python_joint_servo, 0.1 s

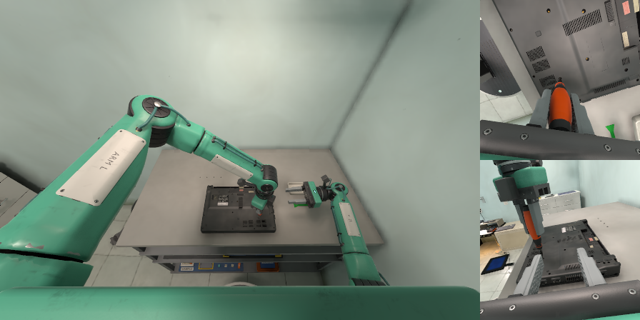R joints 10 18 5 79 -81 99 -90, 526 -229 118, 0 99 -12, 100 0 0, 50. L joints 94 -3 -125 94 92 -55 -26, 463 -90 122, -1 1 -100, 86 -52 -1, 26. Torso joints 768. Base. Head 0 46. Camera 136 -2 760, 69 0 -72, 0 -100 0
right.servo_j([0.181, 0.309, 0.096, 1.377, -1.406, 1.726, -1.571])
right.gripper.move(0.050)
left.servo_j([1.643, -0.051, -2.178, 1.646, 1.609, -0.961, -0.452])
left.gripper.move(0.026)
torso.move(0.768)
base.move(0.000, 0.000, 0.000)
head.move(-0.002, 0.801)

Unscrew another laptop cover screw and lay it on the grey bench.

right.servo_j([0.181, 0.307, 0.097, 1.373, -1.409, 1.728, -1.574])
left.servo_j([1.650, -0.054, -2.190, 1.654, 1.599, -0.941, -0.961])
left.gripper.move(0.000)
torso.move(0.769)
